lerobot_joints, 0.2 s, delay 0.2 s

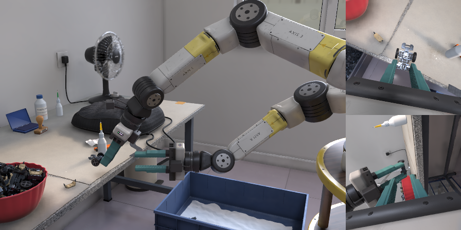R joints -25 108 53 58 128 37 60, 543 592 53, 37 93 0, 0 0 -100, 36. L joints 11 65 -57 86 88 28 131, 584 682 59, 29 43 -85, 84 -55 1, 33. Camera -427 851 507, 89 -34 -29, -36 -93 0
{"right_j1.pos": -25.4, "right_j2.pos": 107.8, "right_j3.pos": 53.0, "right_j4.pos": 58.0, "right_j5.pos": 128.0, "right_j6.pos": 36.7, "right_j7.pos": 60.4, "right_grip.pos": 33, "left_j1.pos": 11.5, "left_j2.pos": 64.8, "left_j3.pos": -57.4, "left_j4.pos": 86.4, "left_j5.pos": 88.0, "left_j6.pos": 27.7, "left_j7.pos": 131.3, "left_grip.pos": 30}

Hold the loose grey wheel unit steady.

{"right_j1.pos": -25.4, "right_j2.pos": 107.8, "right_j3.pos": 53.0, "right_j4.pos": 58.0, "right_j5.pos": 128.1, "right_j6.pos": 36.6, "right_j7.pos": 60.3, "right_grip.pos": 33, "left_j1.pos": 2.8, "left_j2.pos": 66.5, "left_j3.pos": -64.0, "left_j4.pos": 92.3, "left_j5.pos": 79.0, "left_j6.pos": 29.6, "left_j7.pos": 153.3, "left_grip.pos": 26}
